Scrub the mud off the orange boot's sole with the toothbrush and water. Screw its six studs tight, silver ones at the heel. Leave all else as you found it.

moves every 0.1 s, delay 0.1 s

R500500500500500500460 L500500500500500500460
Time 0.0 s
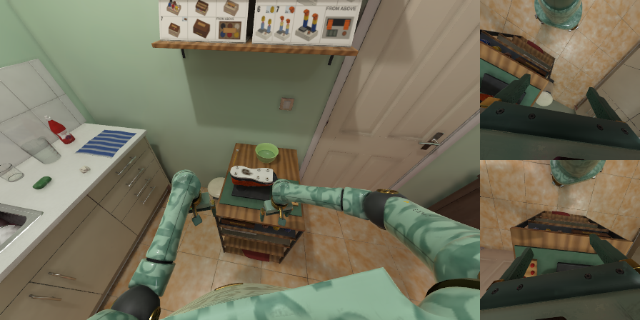C545 R538682336500600500402500482110e587588299 L457653323499600500402499481110e446611253 E490545

R503499502501500501460 L494499502499506502460
R508497505502500503460 L484499505497516505460
R514496509502499505462 L473499508496527508466
R518496513503499506500 L465498512495535511500
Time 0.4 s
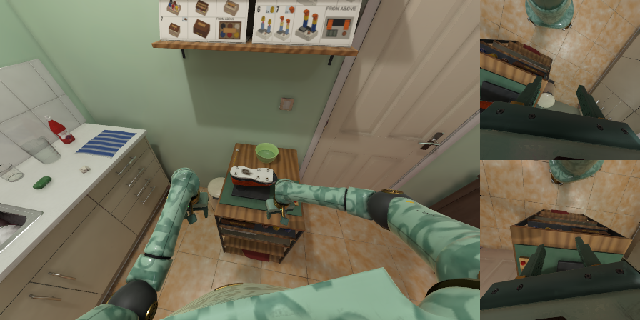C545 R541681338496600501402497481032e590587298 L450652325492600497400492504038e441610257 E490545

R521495515504499507500 L461497514494538513500
R523493517505499508500 L458497515493540513500
R524493518505498509500 L459497515493541513500
R525493518505498509500 L459497516494541513500
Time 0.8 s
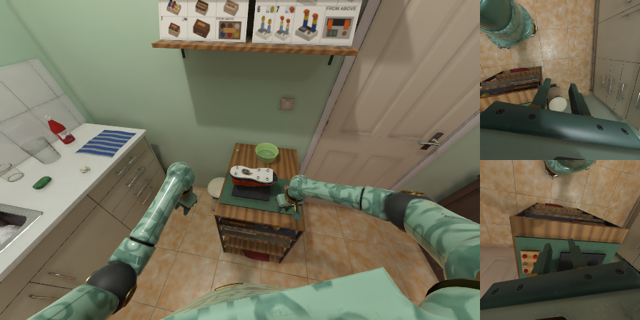C545 R549679345486599507403488479032e596585296 L435652330474596497418480553036e431606262 E490545

R525493517505499509500 L459497517494541513500
R525493517505499509500 L460497517493541513500
R525493517505498509500 L461496517493541513500
R525493518505498508500 L461496518494541513500
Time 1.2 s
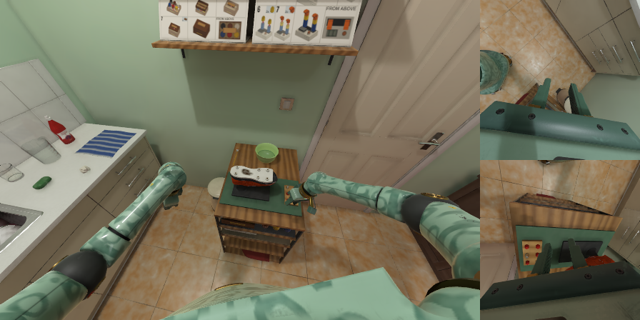C545 R560677352473595513406476476032e602583293 L418650338457590509468476592036e416600266 E490545

R525493518505499508500 L462496518494541512500
R524493516505499508500 L462497518493541512500
R521493515504498508500 L463497518493541513500
R518494513504498507500 L465497518494540512500
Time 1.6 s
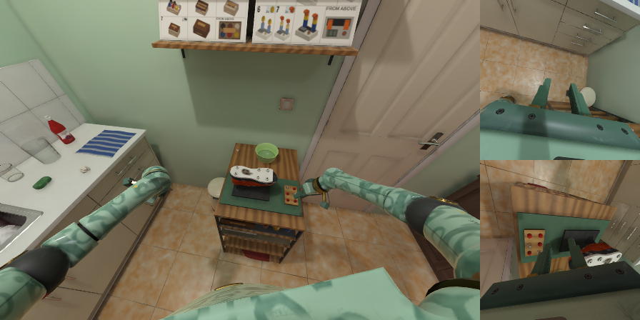C545 R571673361459589519411465472032e603584291 L399649346451582530538488592036e397590265 E490545

R514496510503499505500 L472497514495533510500
R510497507502500503500 L480497510497524507500
R506498504 L489498506498515504500
R503499501 L496499502
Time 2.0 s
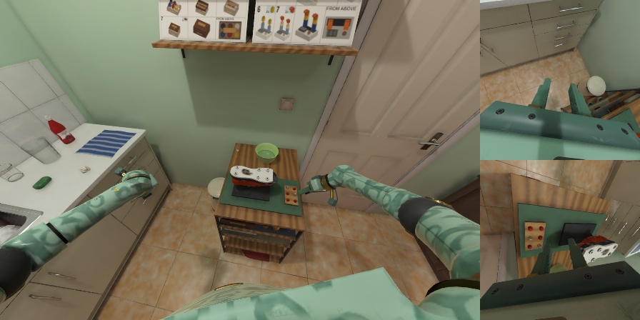C545 R576672364454586521413461470032e601585292 L390648351457579543570500571036e389584263 E490545

hold
hold
R500500500
B501501499
B502504496
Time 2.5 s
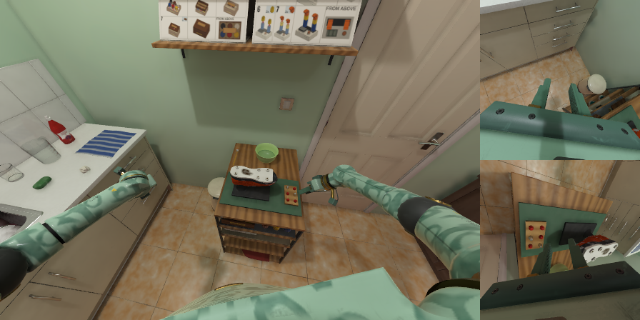C545 R576672364454587521413461470032e601585292 L390648351457579543571500571036e389584263 E490545

B505509493
B508514489
B510519485
L498501501500500500500 B512523481
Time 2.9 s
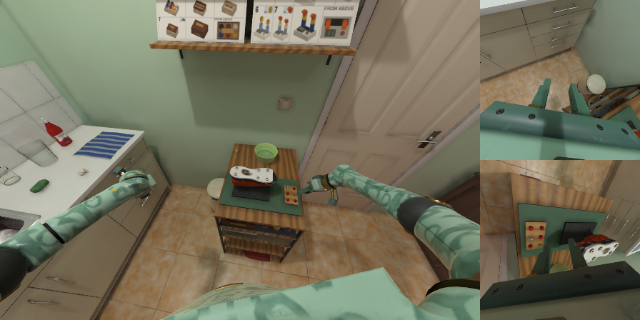C545 R576672364454586521413461470032e600585292 L390648351457579543570500571036e388584263 E490545

L499500500 B515527478
B517530475
B519534472
B521538468
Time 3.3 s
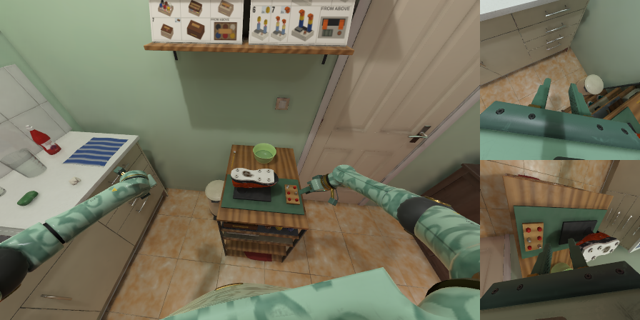C545 R576672364454586521413461470032e599585292 L390648351457579543570500571036e387584265 E490545

B523541466
B525544463
B527547461
B528549459
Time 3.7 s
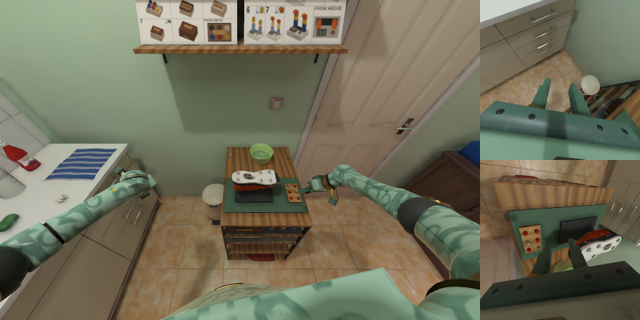C545 R576672364454587521413461470032e599585292 L390648351457579543570500571036e387584265 E490545

B530551457
B531553455
B531554455
B532556454
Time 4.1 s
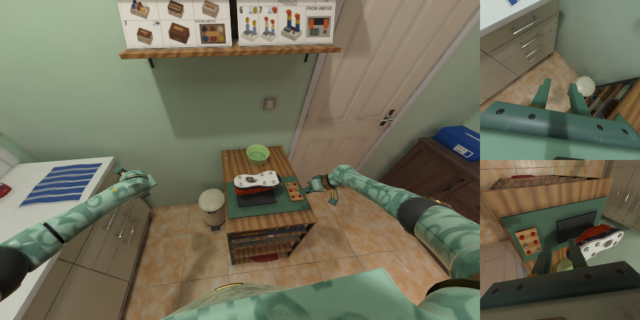C545 R576672364454586521413461470032e599585291 L390648351457579543570500571036e386584266 E490545

B533556453
B533556453
B533556453
B532556454
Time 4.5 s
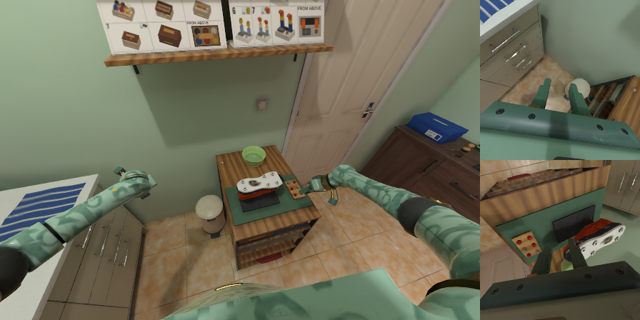C545 R576672364454586521413461470032e599585291 L390648351457579543570500571036e386584266 E490545

B531554455
B531553455
B530551457
B529550459
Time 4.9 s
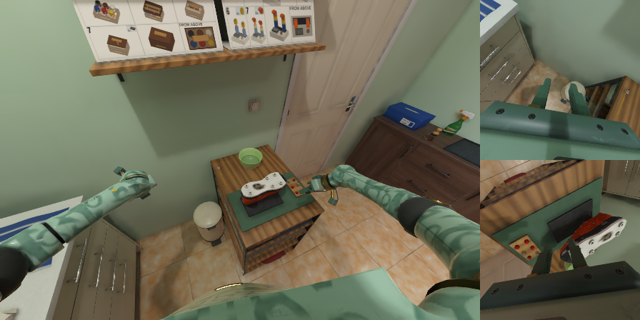C545 R576672364455587521413461470032e599585292 L390648351457579543570500571036e387584266 E490545

B528548460
B526545462
B524542465
B522539468
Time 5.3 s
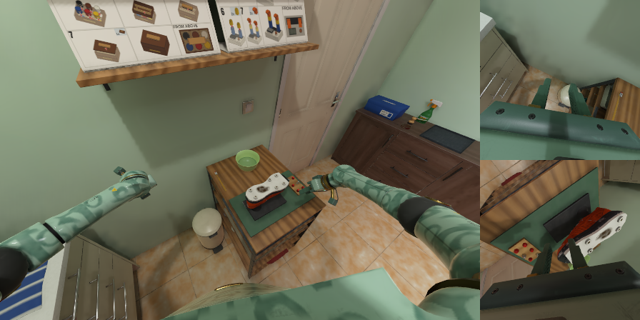C545 R576672364455587521413461470032e600585291 L390648351457579543570500571036e388584265 E490545

B520536470
B518532473
B515528476
B513525480
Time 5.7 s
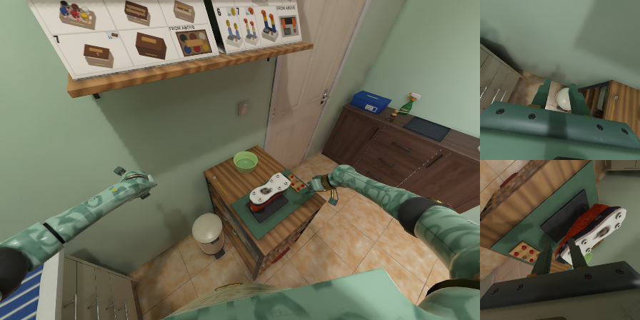C545 R576672364455587521413461470032e601585291 L390648351457579543570500571036e388584264 E490545

B511521483
B509516487
B506511491
B504507494
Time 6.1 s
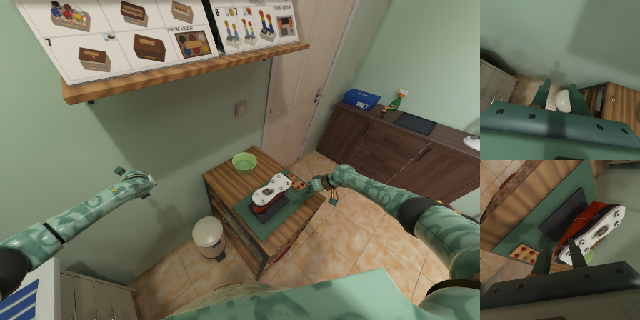C545 R576672364455587521413462470032e601585292 L390648351457579543570500571036e389584263 E490545

hold
B504501498
B509502495
B515503491
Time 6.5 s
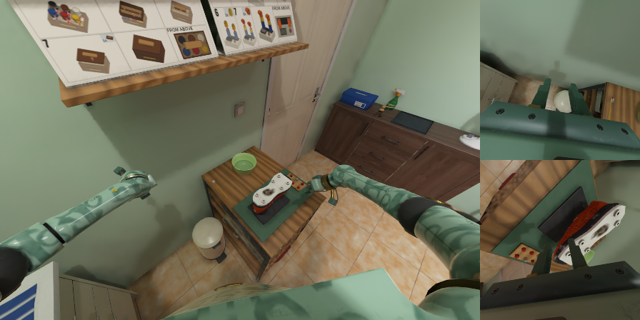C545 R576672365454586521413461470032e601585293 L390648351457579544570500571036e389584264 E490545

B519504488
B523504485
B524504484
B524504485
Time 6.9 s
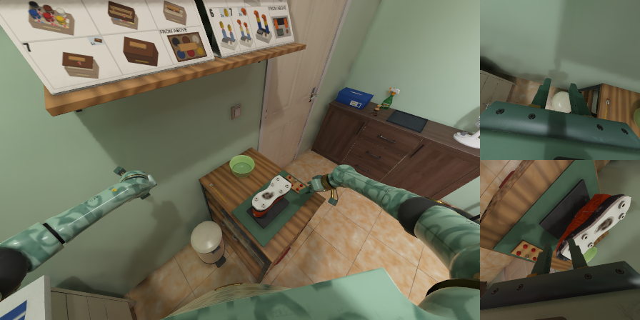C545 R576672364455587521413461470032e601585292 L390648351457579543570500571036e389584264 E490545

B522505486
B519504488
B514503491
B508501495
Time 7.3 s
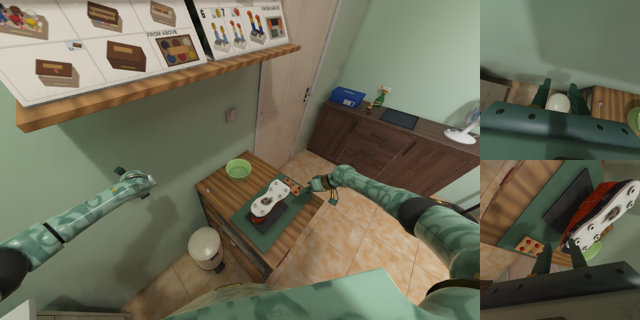C545 R576672364455587521413461470032e601585291 L390648351457579543570500571036e389584262 E490545

hold
hold
hold
hold
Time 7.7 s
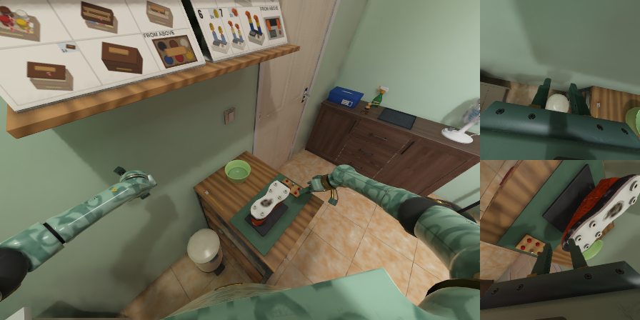C545 R576672364454587521413461470032e601585292 L390648351457579543570500571036e389584263 E490545

hold
hold
hold
hold
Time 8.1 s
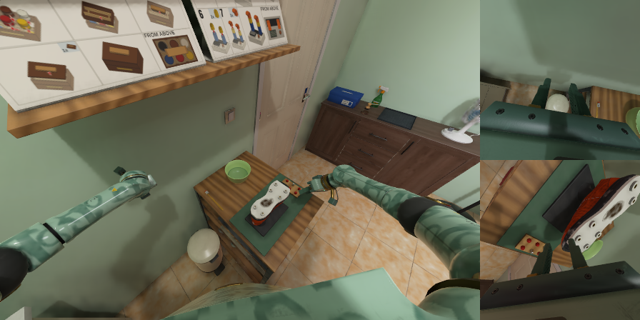C545 R576672364455587521413461470032e601585292 L390648351457579543570500571036e389584262 E490545

hold
hold
hold
hold
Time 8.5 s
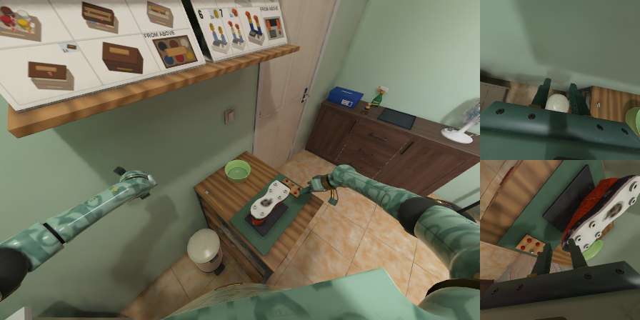C545 R576672364455587521413461470032e601585292 L390648351457579543570500571036e389584263 E490545

hold
R500499499e504502499 Le498503500
Re507503498
L500499500
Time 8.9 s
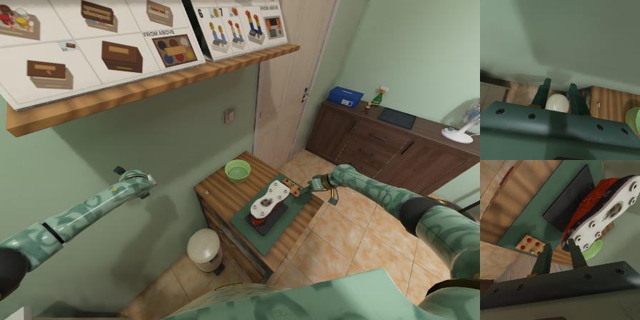C545 R576671364455587521413461470032e602584292 L390647351457579543571500571036e389583263 E490545

Re507503498 Le497505500
Re508504498 Le497507499
Re509505498 Le496509499
R500498500e509504498 Le496508499
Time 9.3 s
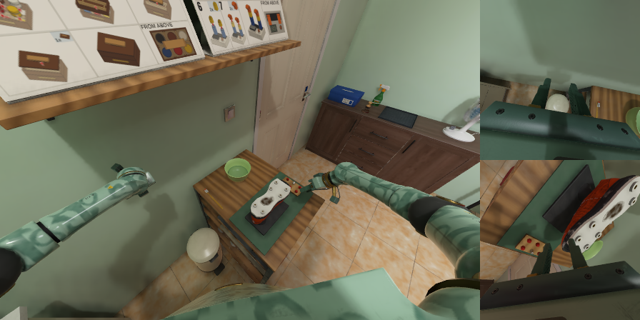C545 R576667364455587521413462470032e605582291 L390643351457579544571500571036e388582262 E490545

Re509505497 Le496509499
Re509506497 Le496509500
Re509506497 Le495510500
Re509507498 Le495511500
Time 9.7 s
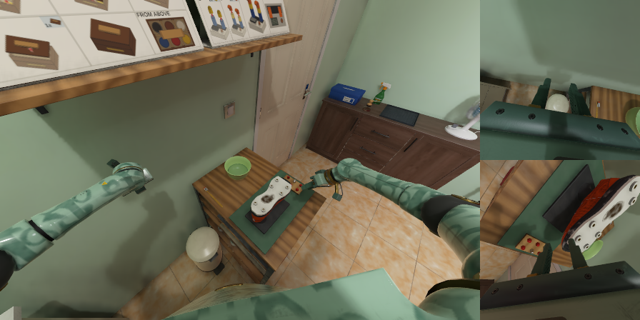C545 R576662364455587521413462470032e609578289 L390637351457579544571500571036e386580262 E490545

Re509507498 Le495511500
Re509507498 Le495512500
Re510508497 Le495513501
R500499499e509509497 L500499500e495514501
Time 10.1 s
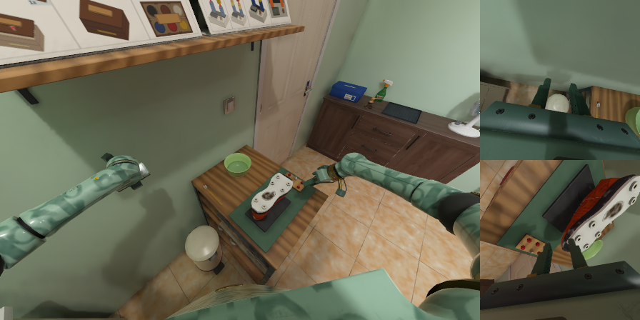C545 R576653364455587521413462470032e614573288 L390629350457579544571500571036e384578261 E490545

Re509509497 Le496514501
Re508509498 Le496514501
Re508509498 Le496514502
Re508510498 L500499500e496514502
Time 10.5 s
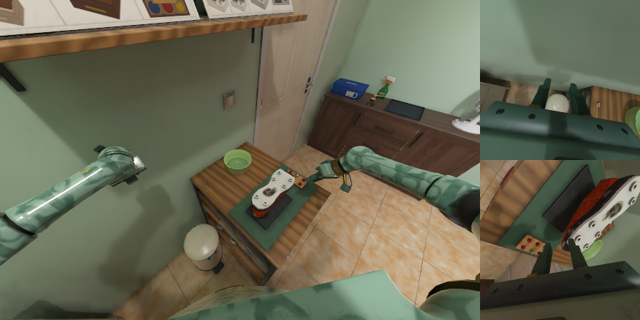C545 R577645363455587521413462470032e617569286 L390621350457579544571500571036e382575261 E490545

Re507510498 Le496514502
Re507509498 Le496513503
R499499499e507510498 Le496514503
Re506511498 Le497515503
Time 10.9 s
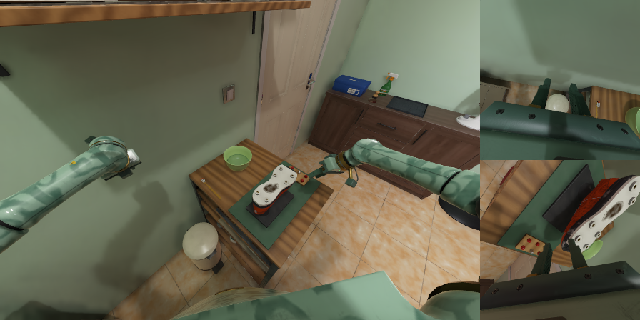C545 R577635362455587521413462470032e621564284 L390611349457579544571500571036e380572261 E490545

Re505511498 Le497514503
Re505510499 Le497513504
Re505510499 Le497513504
Re505511499 Le497514504
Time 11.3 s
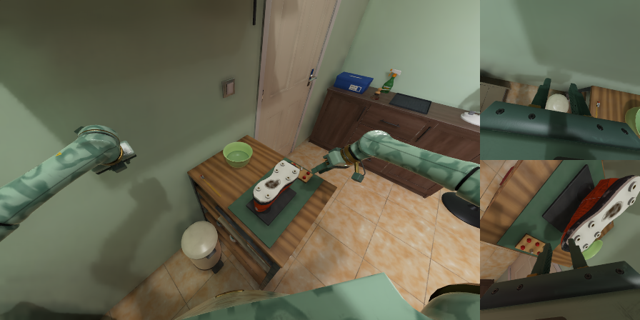C545 R577627361455587521413462470032e623559283 L391603348457579544571500571036e379569261 E490545

Re505512499 Le497514505
R500500499e505513499 Le497514505
Re504513499 Le497513505
Re504512499 Le498513506
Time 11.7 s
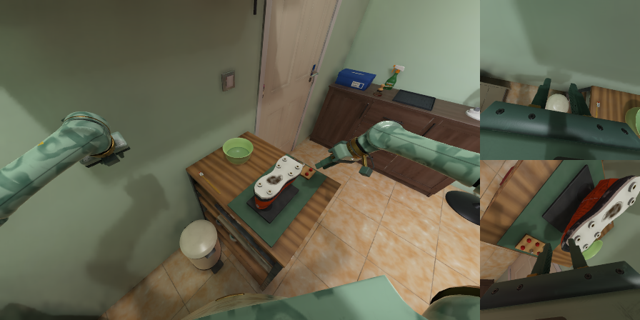C545 R577617359455587521413462470032e626555280 L391592346457579544571500571036e378566262 E490545

Re503512500 Le498513506
Re503512500 Le498512506
Re503512500 Le497511506
Re503513500 Le497512507
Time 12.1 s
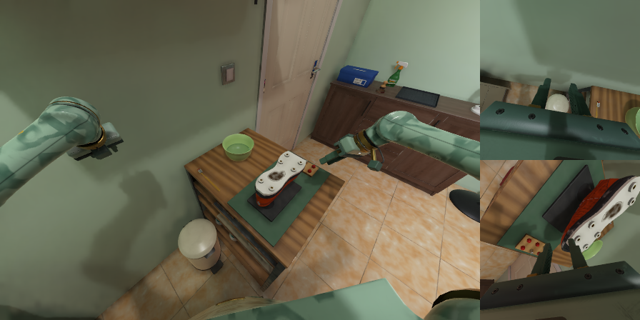C545 R578608357455587521413462470032e628552277 L392584344457579544571500571036e377562262 E490545

R500500499e503514500 Le497513507
Re502514500 Le497512507
Re502514500 Le497510507
Re502514501 Le497509507
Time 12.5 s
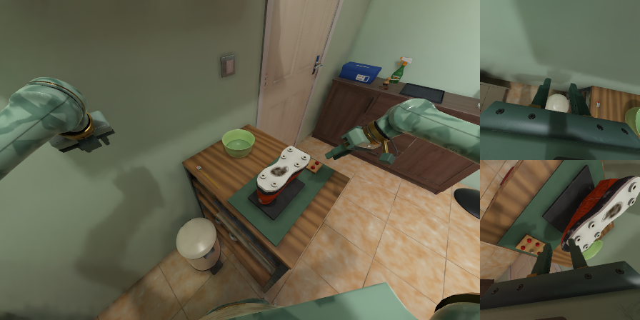C545 R578598354455587521413462470032e630548275 L392574341457579544571500571036e377558263 E490545

Re501513501 Le497508506
Re501512501 Le498507506
R500501499e501511501 Le498506505
R500501499e501510501 Le498505504
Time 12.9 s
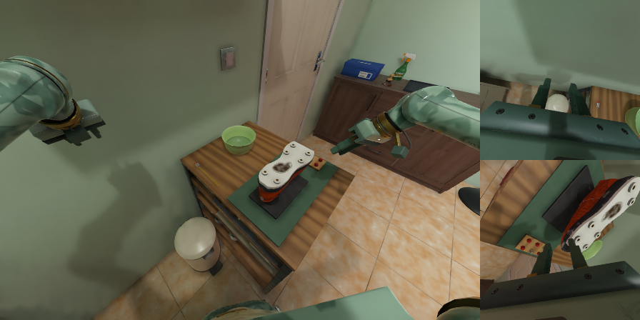C545 R579591352455587521413462470032e630545272 L392567339457579544571500571036e376553263 E490545

Re501509501 Le498505504
Re500508502 Le498504504
Re500508502 L500501499e498504503
Re500507501 Le498503502
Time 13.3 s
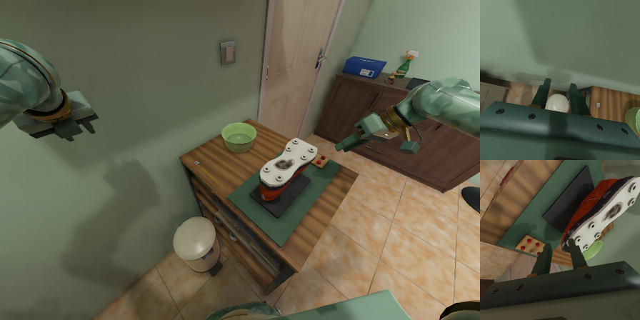C545 R579586350455587521413462470032e631544271 L393562337457579544571500571036e376550262 E490545

hold
R500500500e500504501 L499500500e499502502
Re500505501
R500502500 L500502500
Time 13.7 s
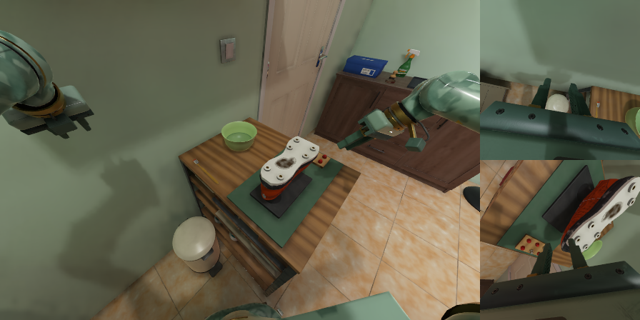C545 R579583349455587521413462470032e632543270 L393559336457579544571500571036e375548262 E490545

hold
R500500499
L500500499
hold
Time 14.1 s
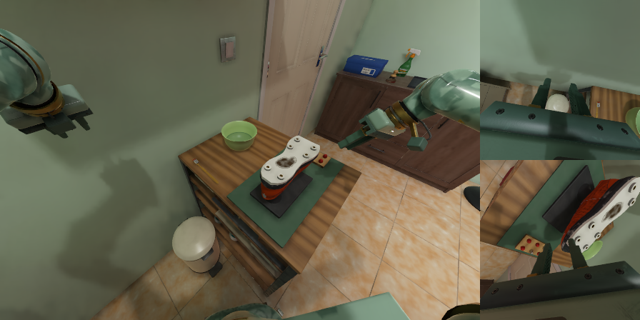C545 R579583349455587521413462470032e632543270 L393559335457579544570500571036e375548262 E490545

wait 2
E497499
E481497
E456493
E438490
E440490
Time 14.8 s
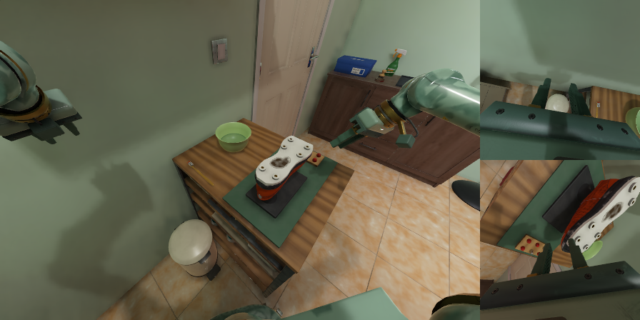C544 R567583356453587516416462461032e627544283 L383559324452579539563500578036e373548249 E484544

E460493
hold
hold
hold
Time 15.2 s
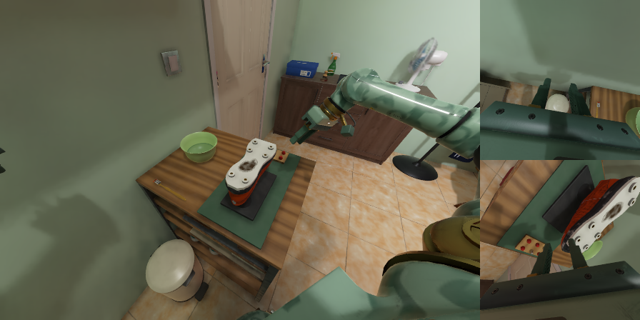C542 R545584365451587508424462448032e616544304 L369560302446579530549500587036e371549227 E474543

hold
hold
hold
L513499509e502490510
L527499519e506483522
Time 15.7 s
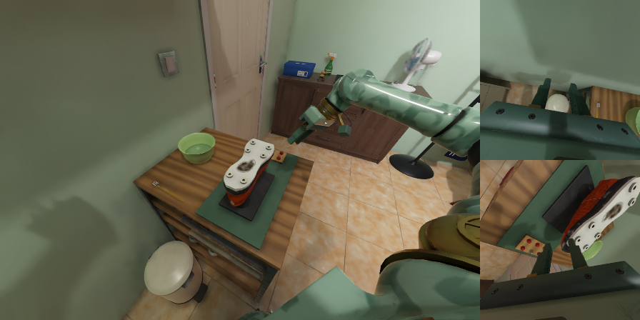C542 R544583366451587508424462447032e616544305 L371560303446579530548499588036e372547228 E474543

L538500528e511478531
L544502533
L547504535
L547508534500501500500e526487540
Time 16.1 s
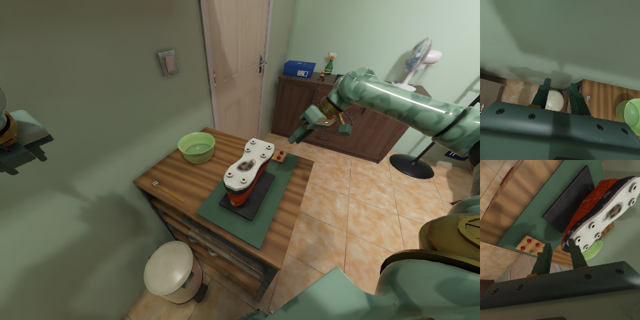C542 R544583365451587508424462447032e616544304 L388560316446579529548500588036e379539243 E474543

L547512534e530490540
L546514533
L546519533
L545524532
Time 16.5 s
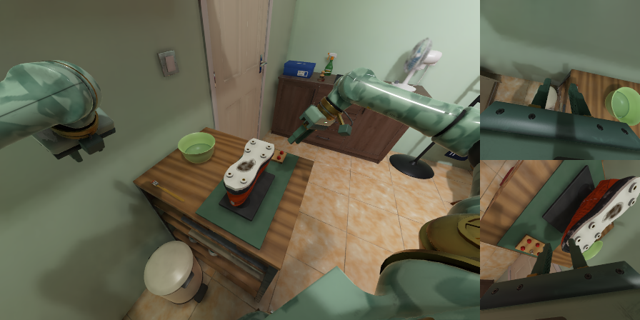C542 R544583365451587508424462447032e616544304 L408566331446579529548500588036e393537260 E474543

L541531528
L538536524
L535543518
L530548512
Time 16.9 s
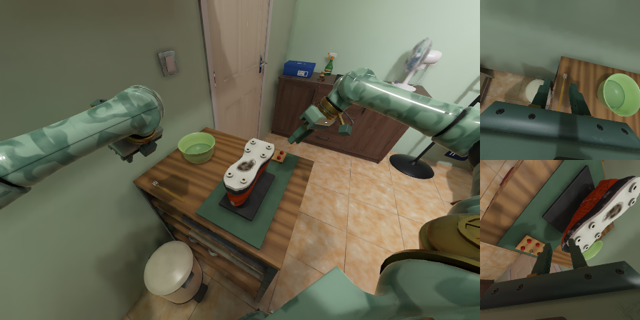C542 R544583365451587508424462447032e616544304 L424582342446579529548500588036e408545271 E474543

L524552507
L519551504e519537502
L515543502e516533499
L510530500
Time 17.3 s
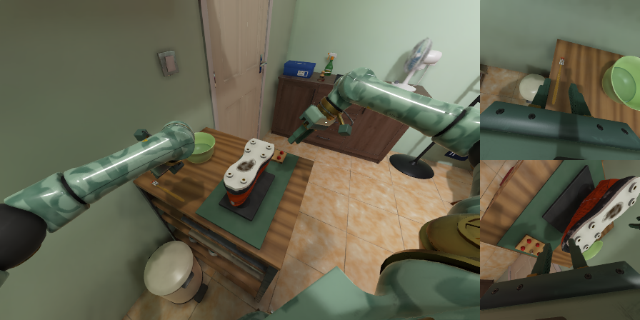C542 R544583365451587508424462447032e616544304 L433602345446579530548500588036e417559273 E474543

L505516499
L501505499500501500500
hold
hold
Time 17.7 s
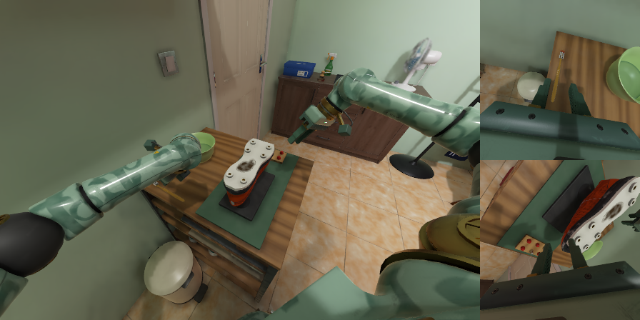C542 R544583365451587508424462447032e616544304 L434606345446579530549500587036e418561273 E474543

hold
L492511504500500500495
L483523509
L477531513
L474535515
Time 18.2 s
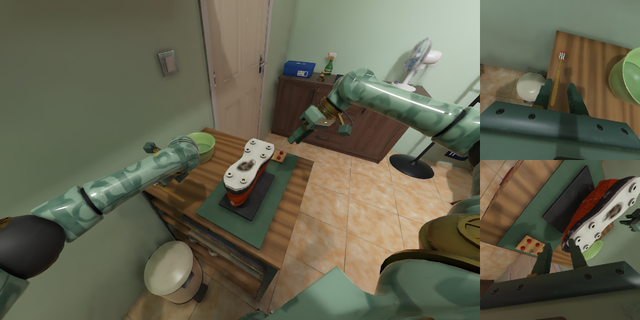C542 R544583366451587508424462447032e616544305 L431611347446579530549500587031e418563272 E474543

L474537514
L476535513
L482529509501501500500
L490525506
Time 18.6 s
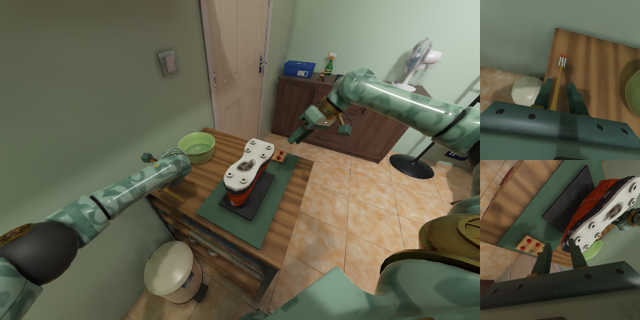C542 R544583365451587508424462447032e616544304 L420627353446579529549501587031e422568272 E474543

L495522502
L498519501
L499510500
L500505500
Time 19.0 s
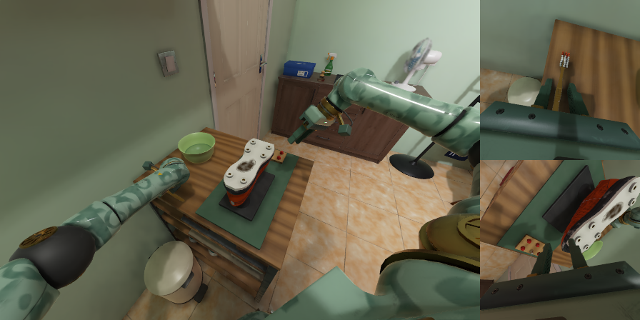C542 R544583366451587508424462447032e616544305 L417636355446579530549500587031e427571272 E474543

L500505500500500499469
hold
hold
hold
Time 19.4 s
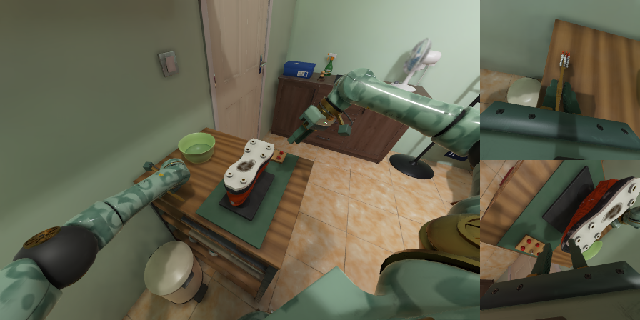C542 R544583366451587508424462447032e616544305 L416636355446578531549500587011e426571272 E474543

hold
hold
R492490497507492498500 L500491500
R483479493514483496500 L500476499
R476468489521476494500 L500463498
